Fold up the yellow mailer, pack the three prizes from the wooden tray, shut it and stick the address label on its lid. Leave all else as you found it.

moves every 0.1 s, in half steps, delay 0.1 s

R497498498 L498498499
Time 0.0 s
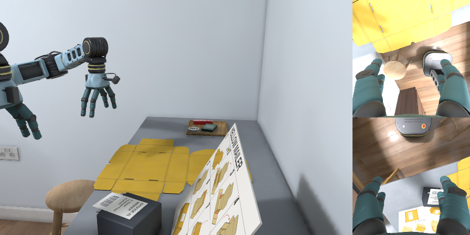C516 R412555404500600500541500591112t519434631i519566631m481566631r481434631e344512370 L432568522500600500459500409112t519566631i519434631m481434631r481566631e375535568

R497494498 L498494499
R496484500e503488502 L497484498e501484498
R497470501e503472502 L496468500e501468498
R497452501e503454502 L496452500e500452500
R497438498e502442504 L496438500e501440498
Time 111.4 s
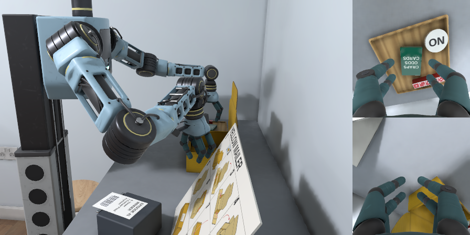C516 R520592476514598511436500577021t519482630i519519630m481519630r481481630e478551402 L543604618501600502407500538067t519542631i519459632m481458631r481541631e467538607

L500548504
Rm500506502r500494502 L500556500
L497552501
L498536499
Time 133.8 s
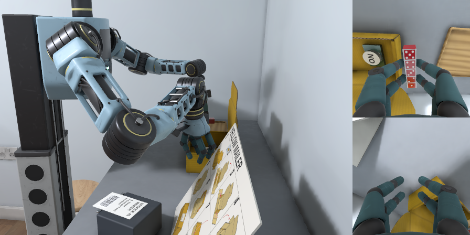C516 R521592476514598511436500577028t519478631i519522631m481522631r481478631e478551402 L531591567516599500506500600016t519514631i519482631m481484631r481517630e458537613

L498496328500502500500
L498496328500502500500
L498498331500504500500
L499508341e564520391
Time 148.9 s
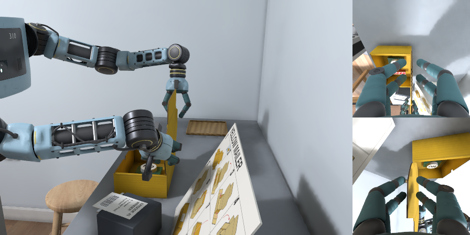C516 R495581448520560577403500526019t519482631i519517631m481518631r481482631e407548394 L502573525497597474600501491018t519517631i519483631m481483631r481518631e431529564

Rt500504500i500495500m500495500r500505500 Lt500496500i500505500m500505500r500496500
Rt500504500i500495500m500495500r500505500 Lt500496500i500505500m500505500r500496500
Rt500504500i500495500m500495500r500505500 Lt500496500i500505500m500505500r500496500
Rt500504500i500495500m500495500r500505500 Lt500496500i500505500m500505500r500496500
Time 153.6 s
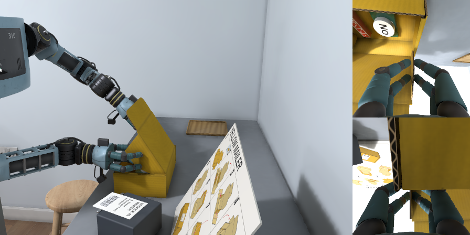C516 R475590462599507492508500600000t519492630i519505630m481507630r481493630e368575411 L477583517574567494505503600007t519514631i519491630m481490631r481513630e401544588

Lt500526498r500518500
Lt500510500i500488500
Lt500499501
L496496500r500501500
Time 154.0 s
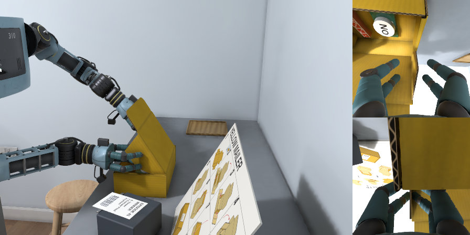C516 R475590462599507492508500600000t519492630i519505630m481507630r481493630e368575411 L477584517574567494505503600053t519538630i519468631m481468631r481533631e401544588

L481482500
L464466501501502498500
L457446501506508502500t500499500
L461432501511518505500
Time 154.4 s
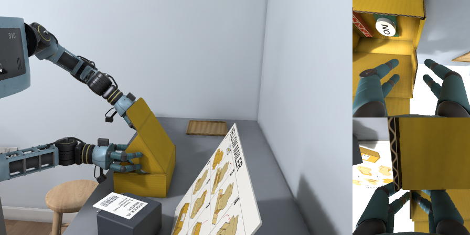C516 R475590462599507492508500600000t519492630i519505630m481507630r481493630e368575411 L474581517574567494506503600050t519534631i519467631m481467631r481533631e400543589

L478414501520534510500
L497398498528550515500
L511390493538564519500
L521388485543572522500
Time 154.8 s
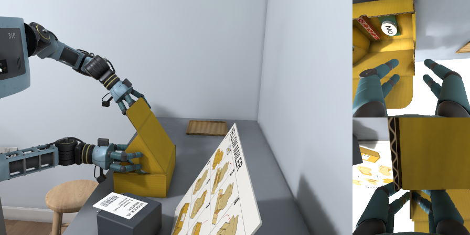C516 R475590462599507492508500600000t519492630i519505630m481507630r481493630e368575411 L471568518568572489524493597050t519533631i519467631m481467631r481533631e401536593

L528400475544578523500
Rt500512494i500479487r500523486 L531414463544580523500
L534434450546582524500
L535452441546582524500
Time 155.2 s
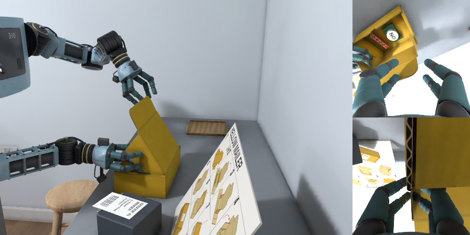C516 R475590462599507492508500600000t519492629i519506630m481507630r481493630e368575411 L475554514552583483561477576050t519533631i519467631m481466631r481533631e411529589

L536464435546582524500m500501500
L536472433544580523500
L534476431544580523500
L530480429543576522500
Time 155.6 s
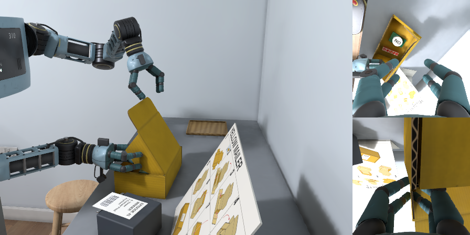C516 R475590462599507492508500600000t519492629i519506630m481507630r481494630e368575411 L481548505533593486590474535050t519533631i519467631m481467631r481533631e426526576

L523490427538566519500
L513504423531554515500
L500522422521536508500
L486536420
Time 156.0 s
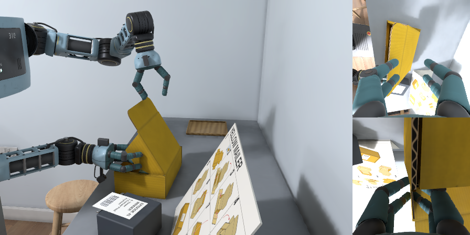C516 R475590462599507492508500600000t519492629i519506630m481507631r481494630e368575411 L485548494518598496598482497050t519533631i519467631m481467631r481533631e436520558

L472540435
L461540454
Rt500511495i500478486 L454536476
L452536491500500500500
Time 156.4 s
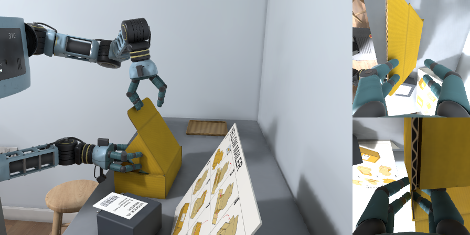C516 R475590462599507492508500600000t519492629i519506630m481507631r481494630e368575411 L480554484518598498598482491048t519533631i519469631m481467631r481533631e438522550

R499500497 L453540499
L458546502i500496500
L468554501i500495501m500498500
L478560501i500493501
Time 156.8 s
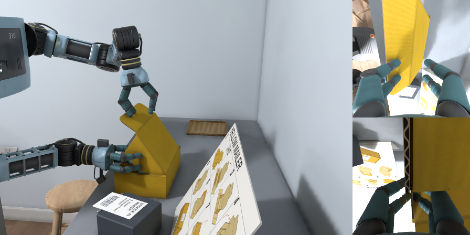C516 R474591462599507492508500600000t519492629i519506630m481507630r481494630e368575411 L474559484517598498598483491045t519533631i519471630m481470630r481533631e437525552

L493564500i500492501m500496501
L503564499499500502500i500492501m500496501
L513558499501500510500m500496501
L520552498503500518500i500498500m500495501
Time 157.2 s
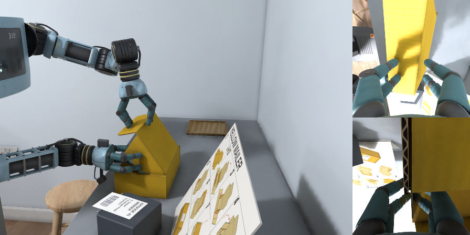C516 R475591461599506492508500600000t519492630i519506630m481507630r481494630e368575411 L473569484516599498598484491052t519533631i519465631m481470630r481533631e435529553

L524546499504500531500i500502500m500494501
L524540499504500538500i500503500m500496501
L517528499502500530500
Li500502500m500499501
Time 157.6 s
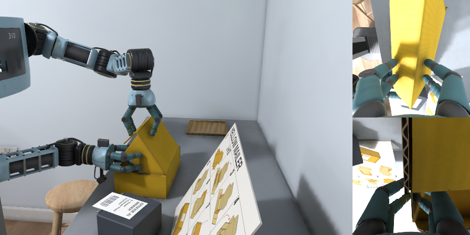C516 R475591461599507492508500600000t519492630i519506630m481507630r481494630e368575411 L477575483500600500600500490052t519533631i519465631m481464631r481533631e436530548

L503508502500500507500t500499500r500499500
Lt500494499i500508499m500509499r500492499
Li500509498m500511498r500491499
hold
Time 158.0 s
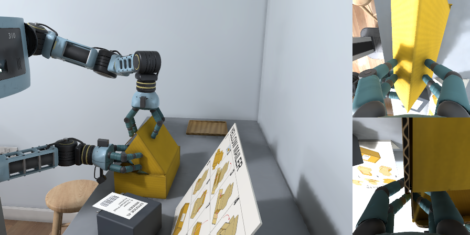C516 R475591462599507492508500600000t519492630i519506630m481507630r481494630e368575411 L477576483494600500599506490051t519533631i519466631m481463631r481531631e436530545

Lt500495500i500507499
L497504501
Rt500508496i500482490m500483491r500517490 Lt500495500
Rt500503499i500494497m500494497r500506497 Lm500507500
Rt500499500i500501500m500501500r500499500
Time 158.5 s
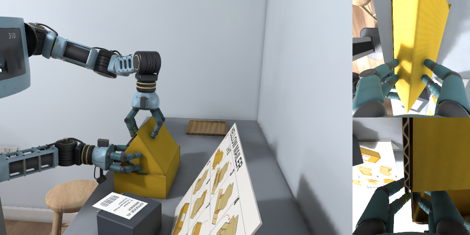C516 R475591461599507492508501600000t519492630i519506631m481507631r481493630e368575411 L478576483495600500599505490048t519532631i519468630m481466631r481530630e436530545

Rt500497500i500503500m500503500r500497500
Rt500495500i500505500m500505500r500495500
Rt500491501i500511500m500510500r500490501
Rt500494501m500511500r500492501
Rt500496501i500506500m500511500
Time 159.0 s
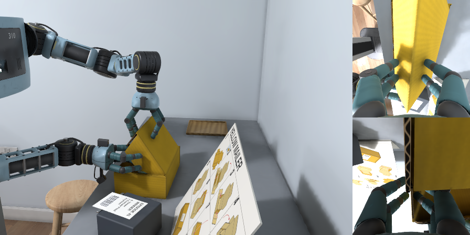C516 R475591461599507492508501600016t519483631i519516631m481516631r481484631e368575411 L478576483495600501599505490047t519532631i519468630m481466631r481530630e436530545

R494500501m500508500
R479498503
R459496505
R435494506m500501500
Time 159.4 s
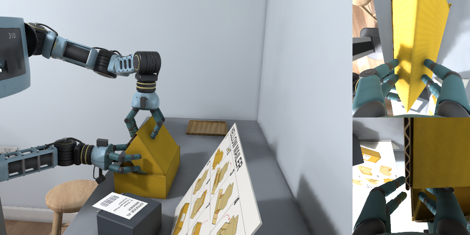C516 R473591462599507492508501600019t519482631i519518631m481522631r481483631e367575411 L478576483495600500599505490047t519532631i519468631m481466631r481530630e436530545

R420492504m500499500
R411486495m500498500
R409480480m500497500 L496504502499498497500
R426468449498500499500m500496500e447484434 L486516503498498485500
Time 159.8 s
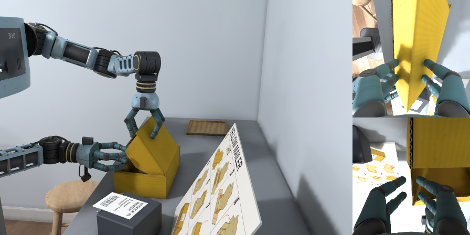C516 R461589462599508492508501600019t519482631i519518631m481522631r481482631e360575408 L477577483495600500599505490047t519531631i519468631m481466631r481529630e436530545

R445456423494500501500e454474416 L473528505498498470500
R463458413480498509500e466468412 L464538505496500457500
R473466419467498519500e475466420 L459544505495500452500
R479478432450496527500 L459548505493500451500m500508499
